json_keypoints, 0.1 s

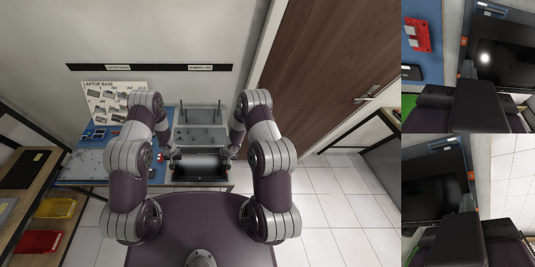R 380 -139 35, 1 7 -100, 0 -100 -7, 0. L 380 144 34, 0 -7 -100, -1 -100 7, 0. Base. Head 0 55. Camera 16 0 846, 57 0 -82, 0 -100 0
{"right": {"points": [379.2, -147.9, 154.4, 380.4, -129.5, 35.4, 380.4, -149.4, 34.0]}, "left": {"points": [380.2, 152.7, 153.9, 380.3, 134.4, 34.9, 380.4, 154.4, 33.5]}, "base": [0.0, 0.0, 0.000], "head": [-0.001, 0.959]}

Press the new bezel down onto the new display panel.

{"right": {"points": [379.3, -147.8, 149.0, 380.5, -129.3, 30.0, 380.5, -149.3, 28.6]}, "left": {"points": [379.8, 152.8, 149.8, 380.0, 134.4, 30.8, 380.2, 154.4, 29.4]}, "base": [-0.2, -0.1, 0.000]}
